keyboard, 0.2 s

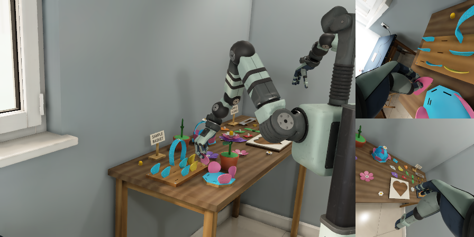R 593 262 1809, 0 100 0, -28 0 96, 81, tips 13 -10 103, 18 89 104, 3 90 105, -11 90 102. L 131 536 1520, 15 98 10, 84 -18 52, 0, tips 13 -33 104, 19 -44 105, 5 -44 105, -9 -35 47. Base. Camera 653, 1 24 97, 100 -5 0

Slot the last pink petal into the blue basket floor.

L> d10 f11 s5 e11 ring 0 -1 -1
